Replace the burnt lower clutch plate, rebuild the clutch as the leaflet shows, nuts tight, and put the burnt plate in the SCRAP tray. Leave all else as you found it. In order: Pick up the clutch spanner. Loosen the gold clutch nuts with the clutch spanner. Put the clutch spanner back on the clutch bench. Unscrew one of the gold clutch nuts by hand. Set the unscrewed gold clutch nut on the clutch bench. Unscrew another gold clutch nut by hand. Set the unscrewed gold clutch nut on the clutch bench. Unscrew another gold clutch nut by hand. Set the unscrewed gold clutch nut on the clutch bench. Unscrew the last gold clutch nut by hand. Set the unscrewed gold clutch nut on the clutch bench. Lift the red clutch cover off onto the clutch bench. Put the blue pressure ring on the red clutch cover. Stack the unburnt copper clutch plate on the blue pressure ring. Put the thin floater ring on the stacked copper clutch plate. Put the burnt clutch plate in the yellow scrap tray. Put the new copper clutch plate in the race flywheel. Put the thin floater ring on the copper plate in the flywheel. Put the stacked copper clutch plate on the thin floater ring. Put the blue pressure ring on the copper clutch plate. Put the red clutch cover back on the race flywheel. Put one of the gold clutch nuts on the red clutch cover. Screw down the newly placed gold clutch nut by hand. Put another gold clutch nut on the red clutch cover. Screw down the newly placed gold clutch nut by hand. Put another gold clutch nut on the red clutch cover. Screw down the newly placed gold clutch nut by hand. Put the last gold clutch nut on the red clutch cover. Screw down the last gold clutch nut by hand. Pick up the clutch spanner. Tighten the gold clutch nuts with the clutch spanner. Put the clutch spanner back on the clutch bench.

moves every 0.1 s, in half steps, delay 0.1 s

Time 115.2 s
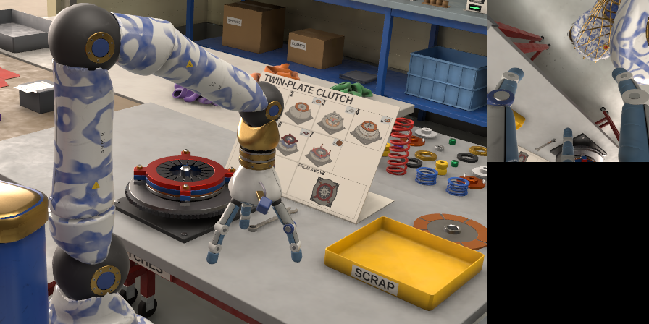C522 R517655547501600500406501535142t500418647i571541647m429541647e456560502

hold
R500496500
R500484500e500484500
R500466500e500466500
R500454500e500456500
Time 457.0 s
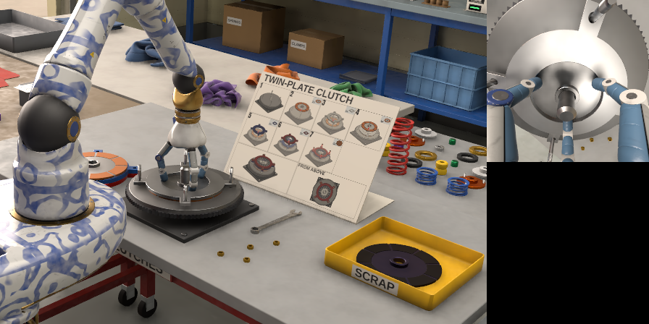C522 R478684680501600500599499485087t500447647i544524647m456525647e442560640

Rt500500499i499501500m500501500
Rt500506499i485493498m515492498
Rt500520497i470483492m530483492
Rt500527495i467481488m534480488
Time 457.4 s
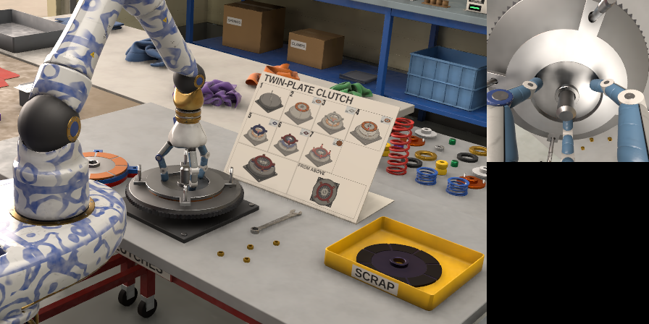C522 R478684680501600500599499485073t500450646i536521646m464521646e442560640

Rt500496501i513507502m488507502
Ri525515506m475514506
R497500500t500484502i528517505m473516505
Ri511507501m489507501
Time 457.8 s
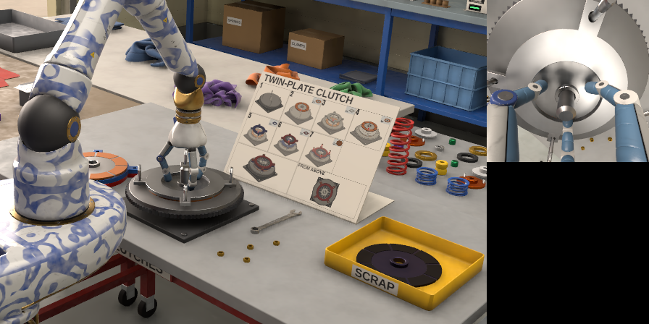C522 R478684680501600500599499485073t500454647i538522647m462521647e442560640

Ri502501500m498502500
R503496500
R503482500
R500462500m501499500
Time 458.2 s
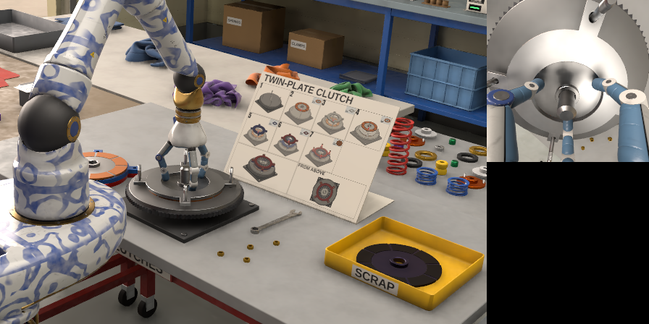C522 R478683680501600500599499485083t500451646i543525647m457525647e442560640

R497442500
R490436506t500503500i497498500m502498500
R464452523500496500500t500509495i492495496m507496496
R436476540498492501500t500512492i490494492m510494492
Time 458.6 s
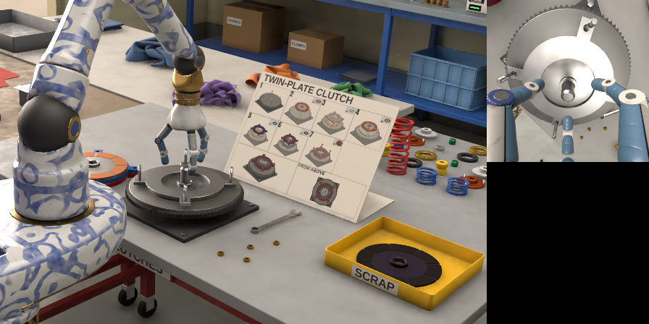C522 R476672681501600500599499485080t500453646i542524647m458524647e438554635

R417494551498492501500t500511490i490494489m510494490
R413502555500492500500t500506494i496498494m505497494
R410506555500490500500i496498494m504498494
R410506555500490500500i498499497
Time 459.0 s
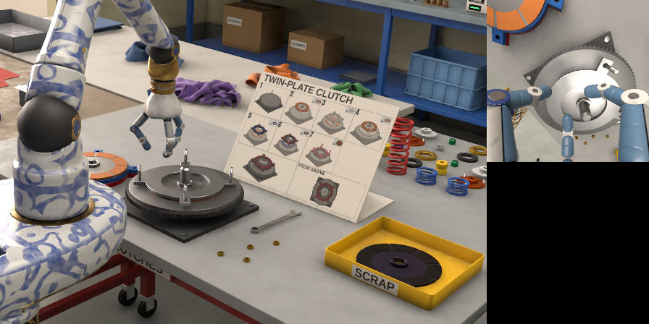C522 R459671692501600500600499491054t500466636i531518637m469517637e431554637

R408508556500490500500t500500499
R408508556501490502500t500501498
R410510555501490502500t500502501i497498499m503498499
R413512555501492502500t500505500i491495496m508495496
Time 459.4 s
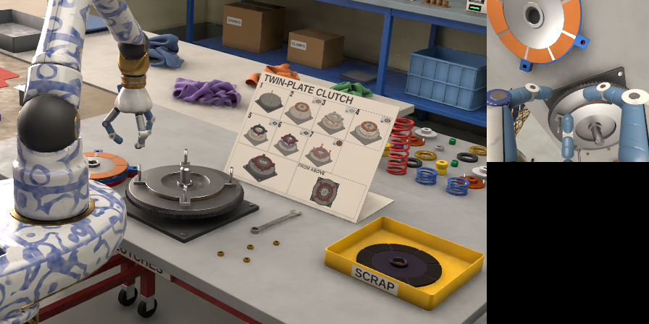C522 R440672704501600499600499499050t500466635i529516634m472516634e422558642

R413514555501492502500t500501499i501500500m499500500
R411512554501490502500i503502501m497502501
R417512551501490502500
R428510545501492502500
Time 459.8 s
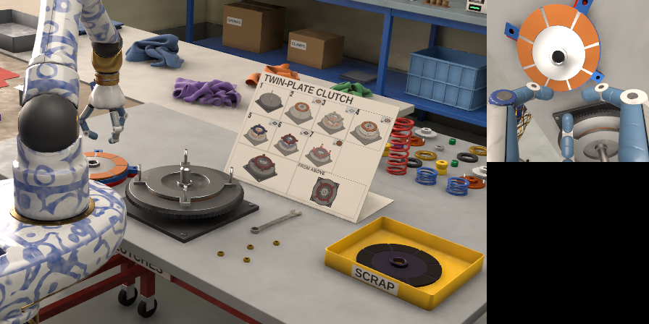C522 R421675715500600499600500505047t500468634i527516633m473516633e415565649

R448508532
R467504521503498500500
R484502509
R496500501500498500500
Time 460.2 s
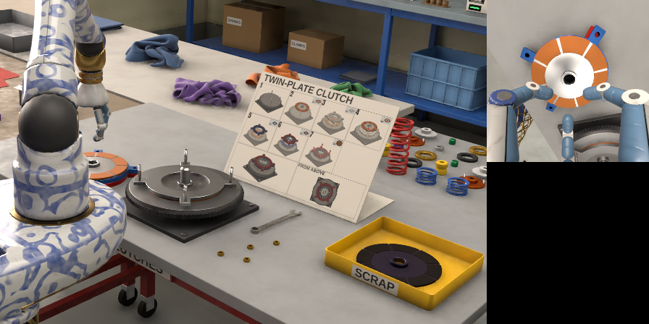C522 R411676722500600500600500508049t500467634i528516633m472516633e409571653

hold
hold
hold
R501500502
hold
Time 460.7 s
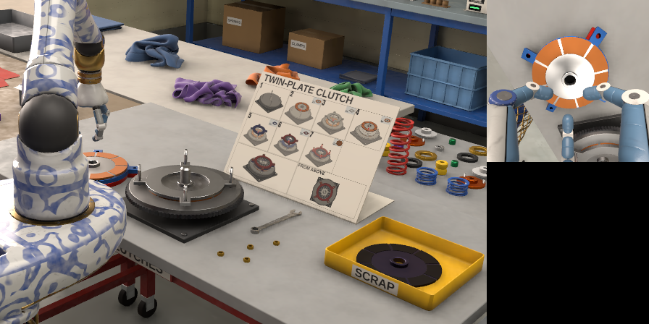C522 R411676722500600500600500509049t500467634i528516633m472516633e409571653

hold
R502502499
R504514502
R504528505
R504542507
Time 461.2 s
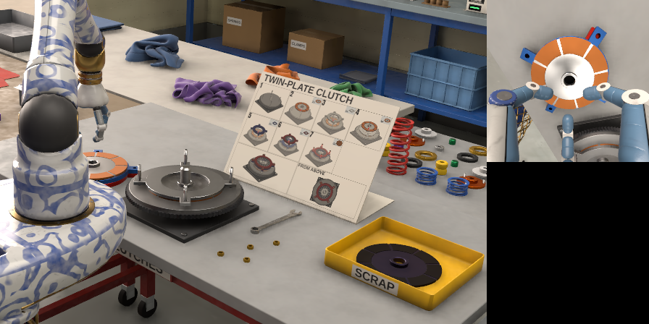C522 R412678722500600500600500509049t500467634i528516633m472516633e409572653

R502554506
R503558503
R500556500
R499544498
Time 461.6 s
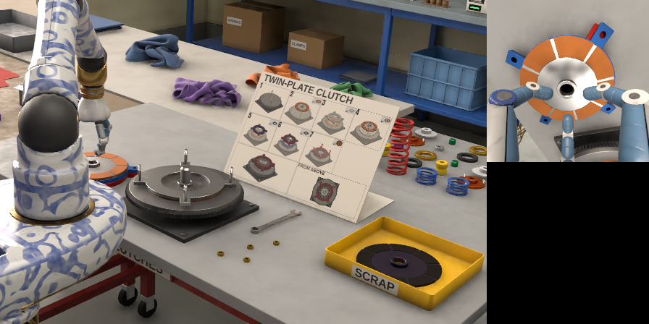C522 R412688723500600499600500509049t500467634i528517634m472516633e410578658

R500534500
R502524499
R502518499
hold
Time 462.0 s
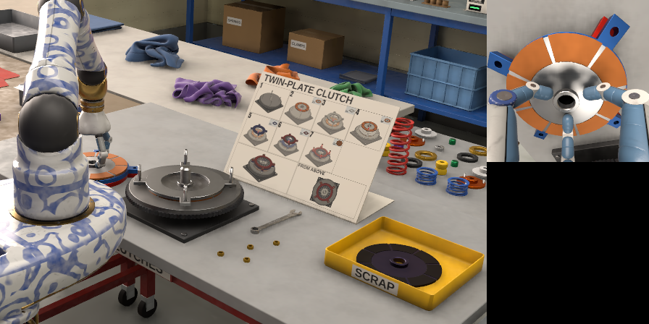C522 R412696723500600499600500509049t500467634i528517634m472516633e410583660

hold
R500506500t500503499i497498500m503498499
R500508500t500505499i496497500m505497500
R499512498i496497500
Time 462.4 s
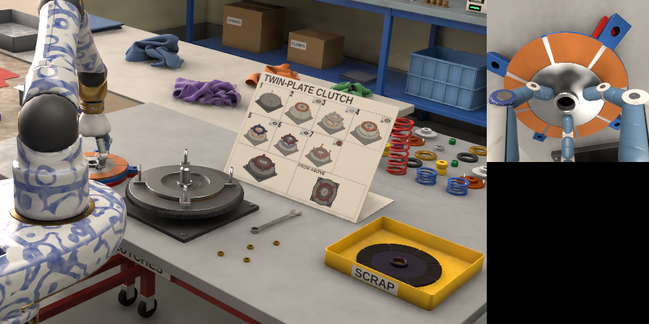C522 R412697723500600500600500509046t500469633i527516632m473516633e410583660

R500512497t500502500i496498500m504498500
R500512497t500496501i496498501m504498501
R500514497m499500501
Ri497498501
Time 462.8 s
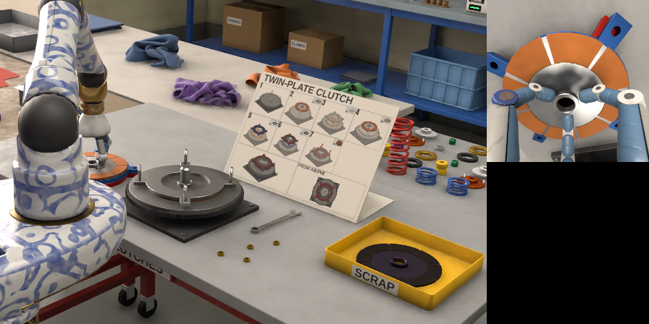C522 R413697723500600500600500509038t500471632i522513631m477513632e410583660

R499514498i497498501
R499514498
Ri497499502
R499516498t500501500i497498499m504498499
Rt500509497i488493493m513493494
Rt500515494i481489486m521489487
Rt500516494i480488485m522488486
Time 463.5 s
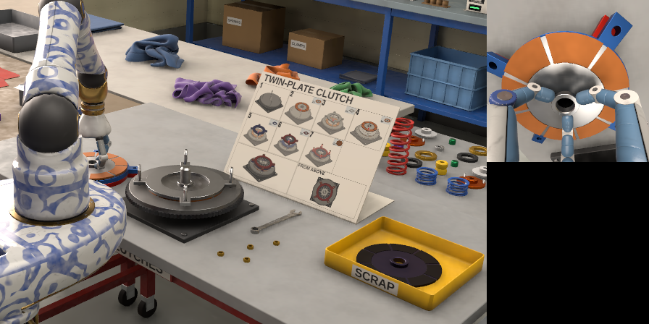C522 R413698723500600500600500509034t500472630i518510630m477513630e410584661

Rt500515494
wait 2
R500500500
R499496498
R499490498
R499480498
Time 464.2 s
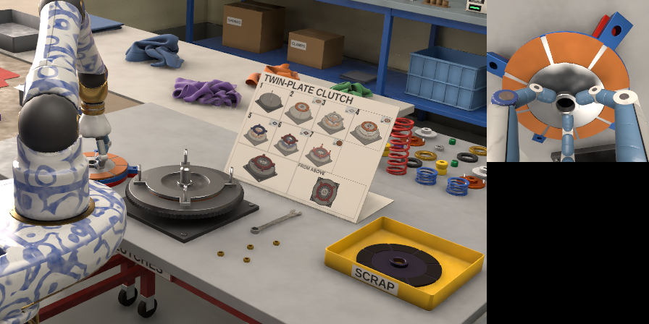C522 R413697723500600500600500509033t500473631i518511630m478513631e410583660

R500468500
R502466499
R500472500
hold
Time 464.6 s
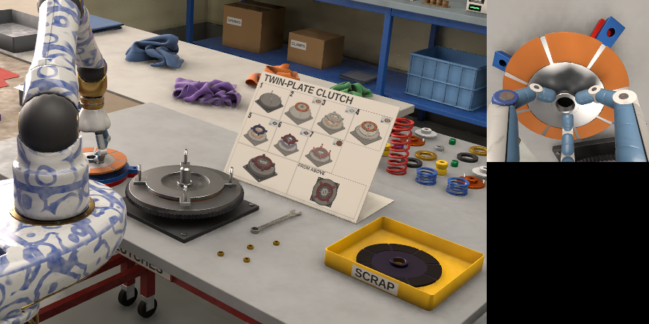C522 R412693723500600500600500509033t500473632i519510631m478512631e410580659

R500494500
hold
R503494497
R512486492
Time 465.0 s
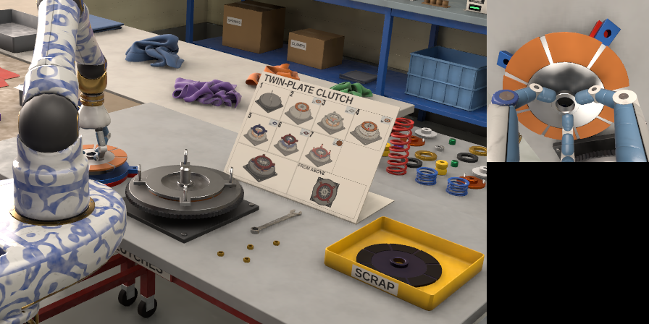C522 R412691723500600500600500509033t500473632i519510631m478512631e410580659

R525476483
R544460472t500515491i479489483m521488484
R559448461
R568440456
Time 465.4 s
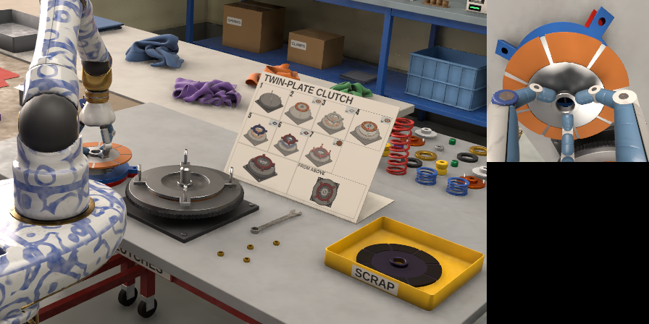C522 R418687720500600500600500509033t500473632i518510631m478512631e412575656

R574442451
R580448449500500503500
R584456447
R587468445
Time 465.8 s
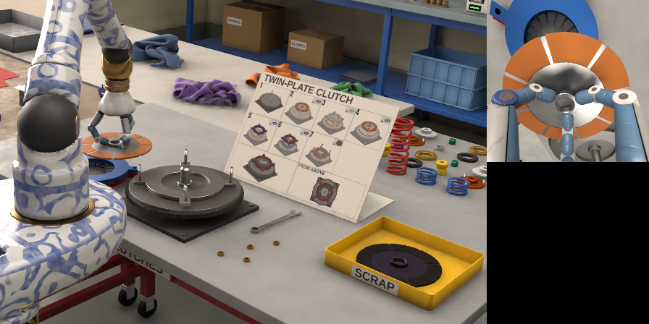C522 R433676710499600500600501509033t500473632i518510631m478512631e420563647

R589480443
R590488442
R590492442
R589494441
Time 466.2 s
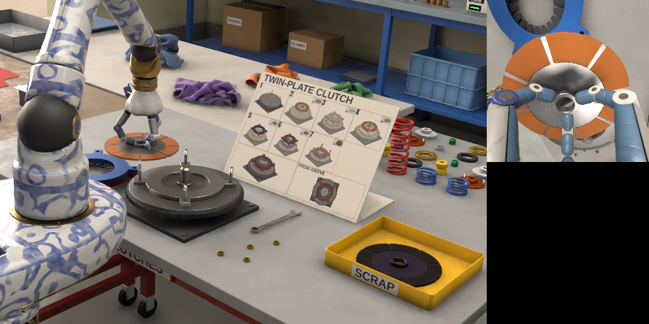C522 R451672698499600500600501509033t500473632i518510631m478512631e429557640

R587494442498502501500
R583496446
R575496452
R555494465500500500500
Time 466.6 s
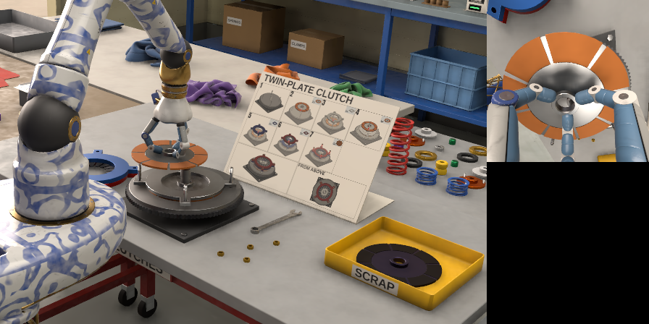C522 R470672686498600500600502508033t500473632i518510631m478512631e438554635

R536494477
R516496488
hold
hold
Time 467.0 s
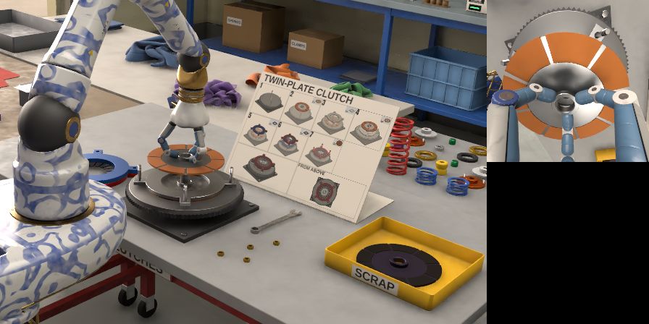C522 R478671680498600500600502508033t500473632i518510631m478512631e442554633

hold
R500496500
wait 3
R500500500
R501506502i479490484
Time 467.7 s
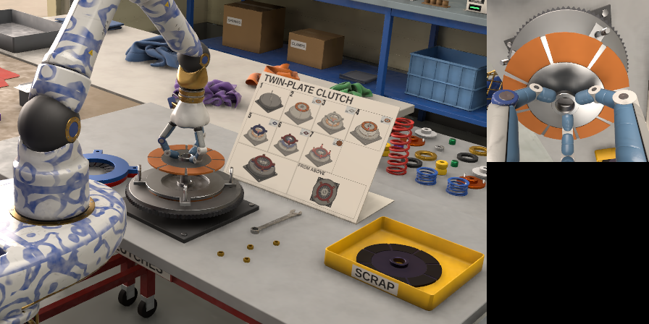C522 R478672680498600500600502508033t500473632i518510631m478512631e442554633

R501508502
R501508502
R500506500
R500506500
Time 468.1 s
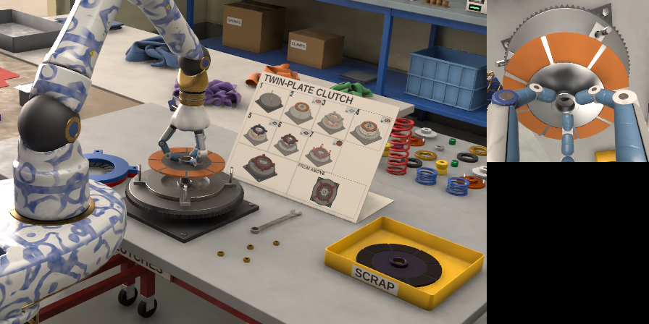C522 R479674681498600500600502508033t500473632i518510631m478512631e443555634

R499508498
R499508498
R500508500
R500506500
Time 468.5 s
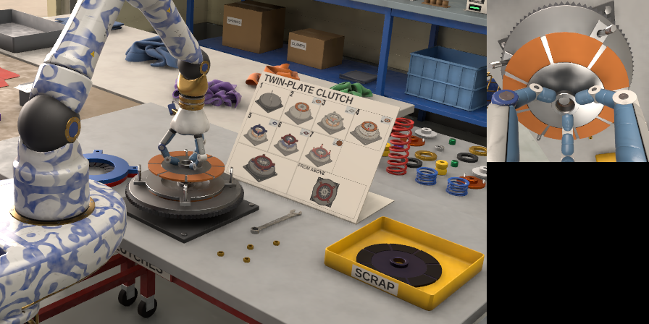C522 R478676680498600500600502508033t500473632i518510631m478512631e443556635

R500506500
R500510500
R501512502
R501510502
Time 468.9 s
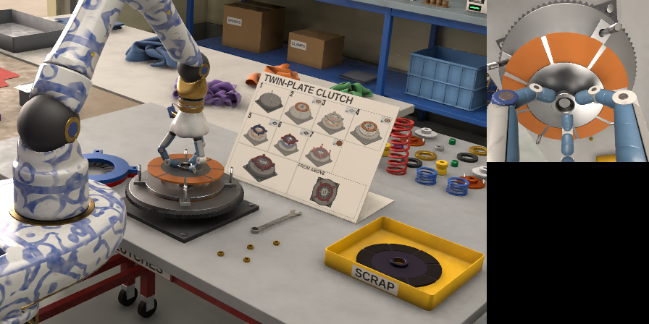C522 R478678680498600500600502508033t500472631i518510631m478512631e444557636

R503508500
R503508500
R501508502
R501508502
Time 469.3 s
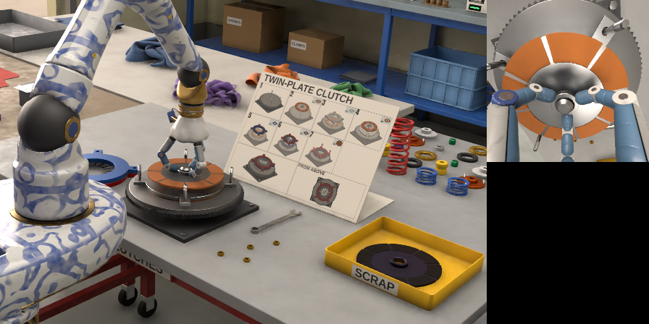C522 R478681680498600500600502509033t500472632i518510631m478512631e445559637

R501508502
R503508500
R503508500
R501508502
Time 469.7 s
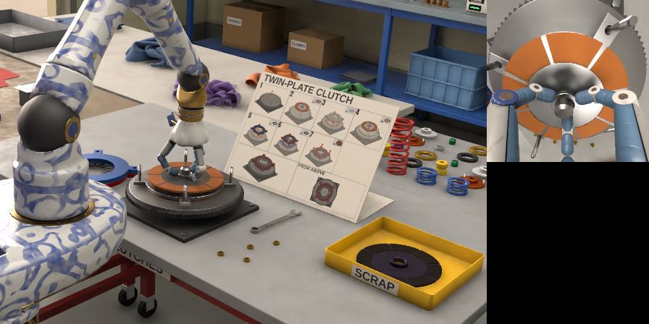C522 R478683680498600500600502509033t500472632i518510631m478512631e445560639

R501508502
R501506502
R501504502
hold
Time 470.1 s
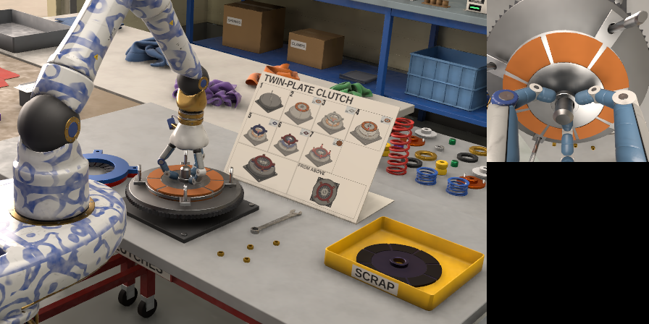C522 R478685680498600500600502509033t500472632i518510631m478512631e446561639

hold
R500496500
hold
hold
hold
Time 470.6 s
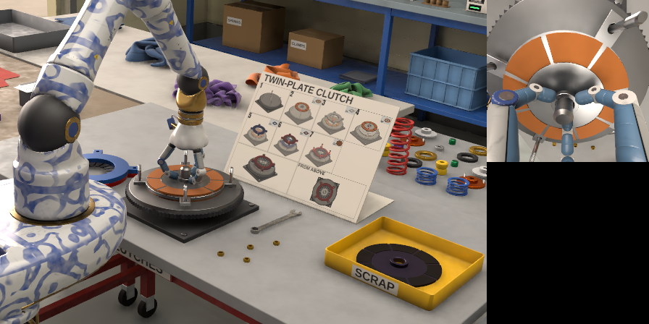C522 R478685680498600500600502508033t500472632i518510631m478512631e446561639

R501500502t500510495i487493492m514492492
Rt500502499i497499499m503498499
Rt500499500i501500500m500500501
Rt500499500i501501500m499501500
R500502500t500498500i502501500m499501500
Rt500498499i502502500m498502500
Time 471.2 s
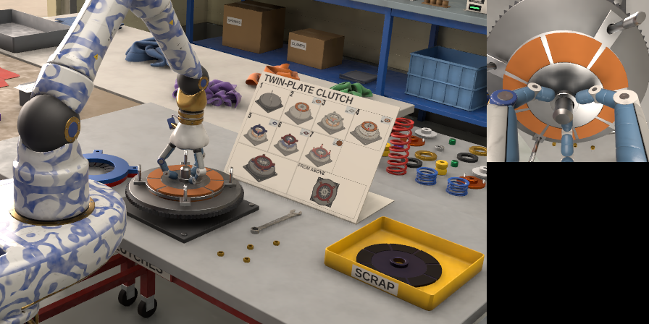C522 R478685681498600500600502509037t500470632i519511631m476512631e446561639

Rt500495500i509505501m495504503
Rt500496502i511507502m494505504
Rt500499502i511507503m493506505
Ri508505502m493506505
Ri505503502m492506505
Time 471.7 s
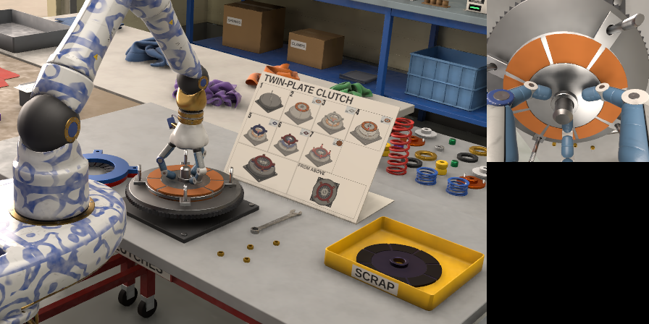C522 R478685681498600500600502508048t500466633i528516632m474514632e446561639

Rt500501500m492506505
Ri503502502m492506505
Ri502501502m491506505
Rm491506505
R502502499i501500502m491506505
R503488497i500500502m491506505
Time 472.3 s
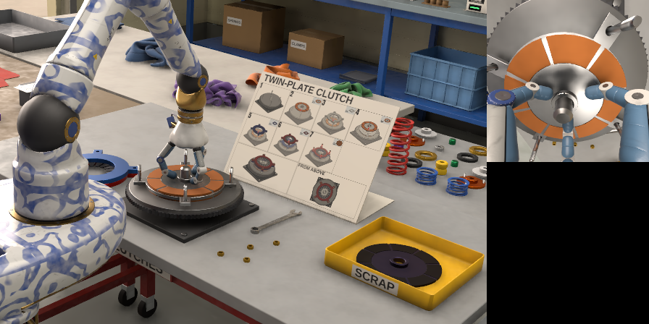C522 R478684681499600500600501508051t500467634i531518633m472516634e445560639

R503468497m491506504
R502444499i497498499m497502500
R499434498m505496496
R500444500m507495496
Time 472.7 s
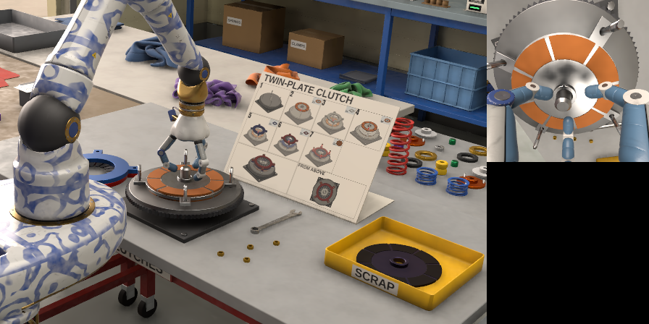C522 R479678680498600500600502508058t500467634i531518635m464522638e444557636

R500464500m506496496
R500484500m503498498
R500496500
hold
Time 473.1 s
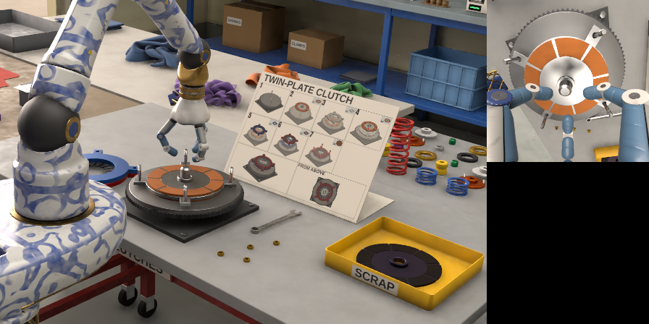C522 R478669680498600500600502508051t500467634i529517634m471517634e441553632

hold
Rt500499501m500500501
Rt500491508i508505507m492504508
Rt500478513i523513514m477513514
Rt500462512i535520512m465520512
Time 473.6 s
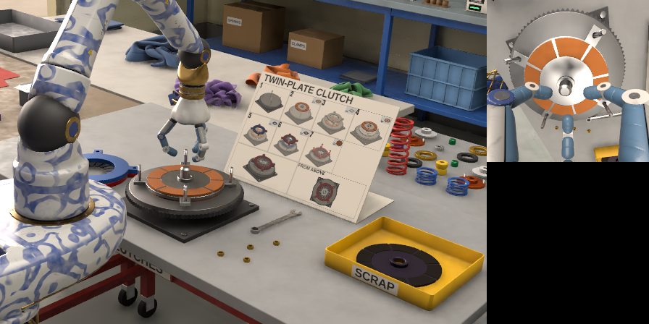C522 R479669680498600500600502508055t500464636i531518636m469518636e442553632

Rt500466506i532518505m469518505
Rt500476500i520512499m480512499
Rt500487498
hold
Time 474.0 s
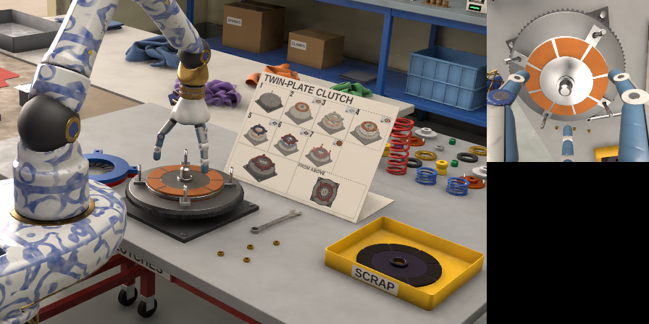C522 R479670680498600500600502508139t500424648i568539647m432539647e442554632

hold
hold
R495488504t500508500i496498500m504498500
R488480508t500513500i491495500m509495500
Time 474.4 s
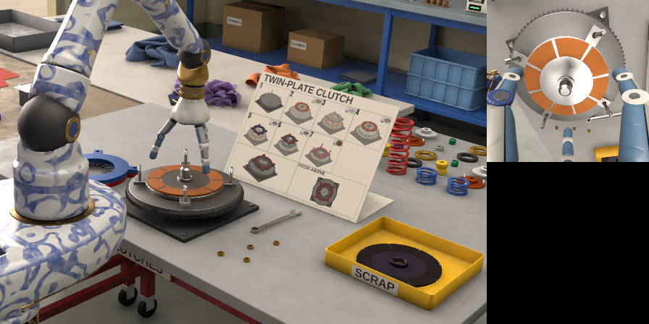C522 R479670680498600500600502508142t500417647i571541647m429541647e442554632

R472484517500502500500t500511500i490494500m510494500
R454494527500506500500t500508500i491494500m510494500
R437502537499506498500t500506500i491495500m510494500
R428504542499508498500t500505500i491495500m510494500
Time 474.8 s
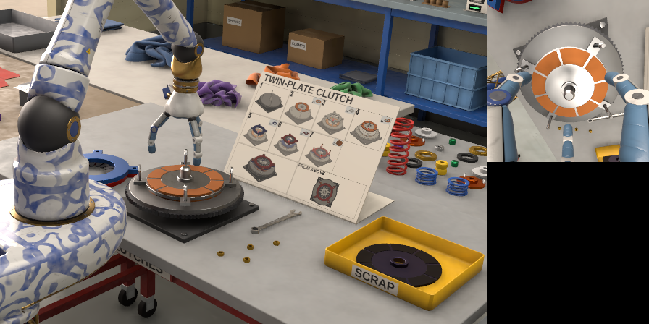C522 R473667684498600500600502506122t500431647i560535647m440535647e438553632

R426504543500508500500t500505500i491495500m510494500
R428504542500508500500t500506500i491495500m510494500
R426506543500508500500t500507500i491494500m510494500
R426508543500508500500t500508500i491494500m504498500
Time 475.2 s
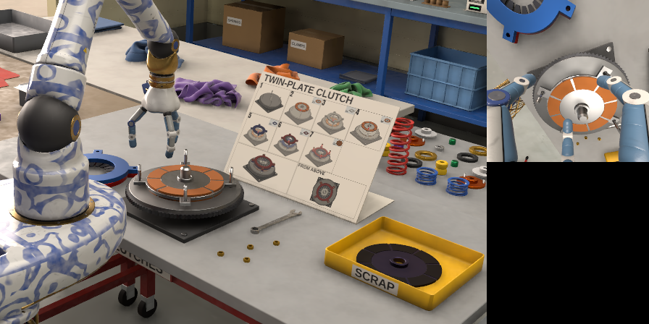C522 R458668693499600499600501501099t500438647i549528647m452527647e431554636

R426508543502508499500t500508500i496498500m504498500
R428512542500508500500t500508500i496498500m503498500
R426516543500508500500t500508500
R429520544500506500500t500505499i488493498m511494498
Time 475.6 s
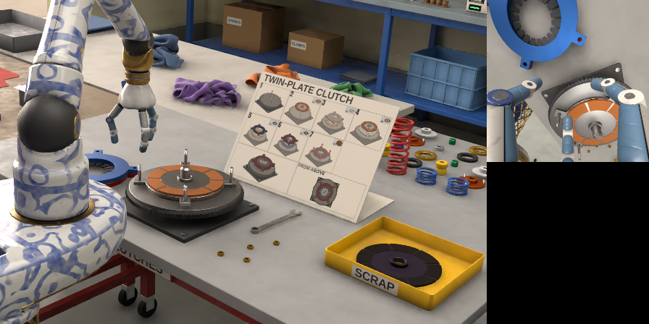C522 R442670703499600499600501495082t500448647i542524647m459524647e424557641

R429522544503506500500t500501500i499499500m501500500
R431522542503508500500t500501500
R429524541502508499500t500501500
R431524539500508500500m498501500
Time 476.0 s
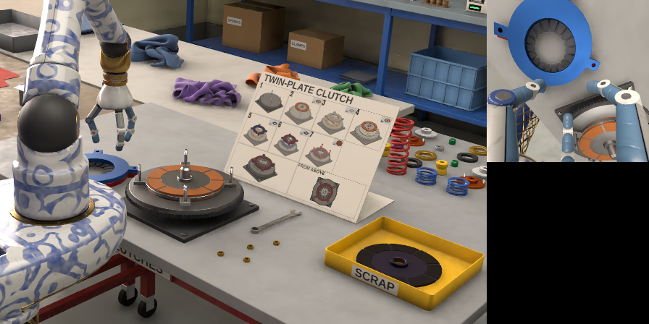C522 R427674712499600500599501489073t500453647i537521647m462522647e416563647

R441522536500506500500
R451518529502506499500
R465512520
R477506513501502502500
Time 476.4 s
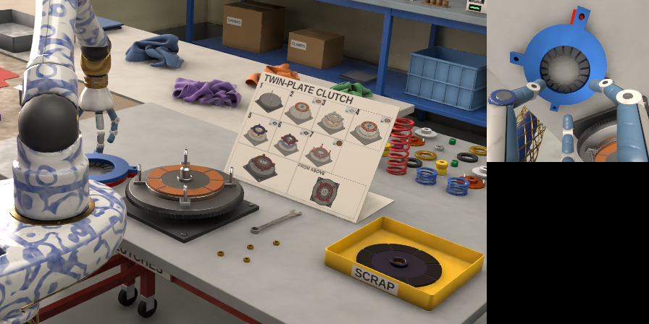C522 R414679720500600499599500484075t500454647i539522647m461523647e409571653

R490502506
R497500503
hold
R500500500
R501502502
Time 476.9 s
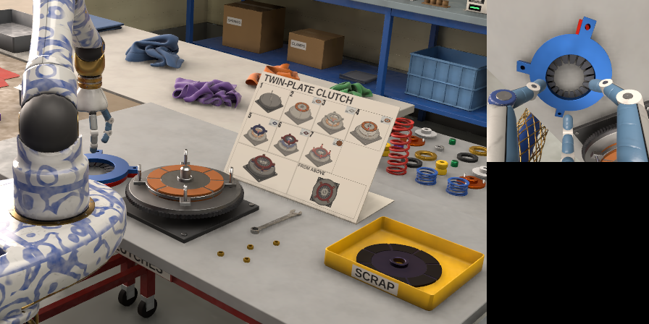C522 R411680722500600499599500484075t500454647i539522647m461523647e408573654

R504514505
R505530506500502500500
R505546506
R503556503502502499500
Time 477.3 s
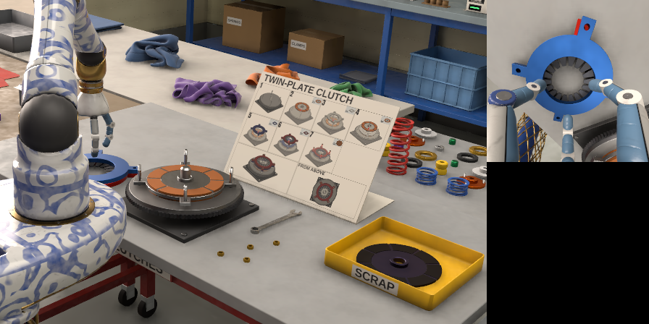C522 R412684723500600499598500483075t500454647i539522647m461523647e408575655

R501556502
R500548500
R500536500
R500526500
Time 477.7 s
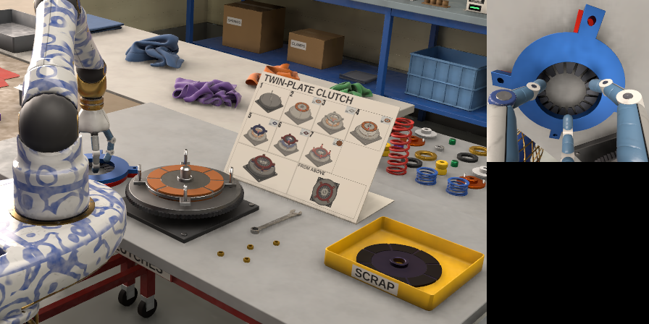C522 R412695723500600500598500482075t500454647i539522647m461523647e408581659

R502520499
R502516499
R500516497i501501500
hold
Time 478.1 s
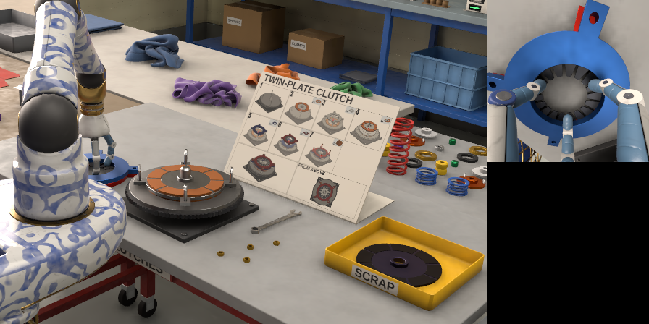C522 R412697723501600501598499482075t500454647i539522646m461523646e408583660

hold
R499516498t500494500i506505501m494503501
R499520498t500487500i513509501m488507501
R500522497t500479499i520512500m481511500
R500524497t500480499i523513500m478512500
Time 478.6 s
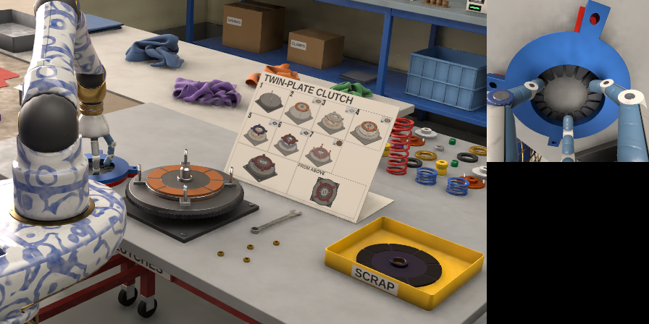C522 R412698723501600501598499482079t500450646i539523646m460524646e408584660

Rt500479499i525515499m478512499
R499526498t500477498i527517498m476514498
Rt500476498i529518497m474515498
Rt500474497i532520496m472516497
Rt500472496i534521494m470518496
R499526498t500470496i537522493m468519495
Rt500468495i539524492m466520494
Rt500467494i540525490m464521492
